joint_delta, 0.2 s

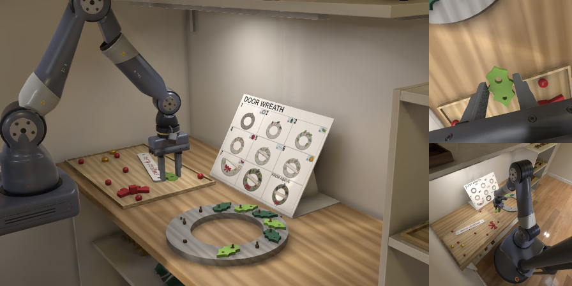R joints 14 38 103 1 39 -102, 439 -90 895, 0 1 -100, -100 5 0, 39. Torso joints 538. Base. Camera -244 -1414 1460, 51 80 -30, 84 -54 -3

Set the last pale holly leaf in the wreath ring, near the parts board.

R596503498488501456495 B500500500
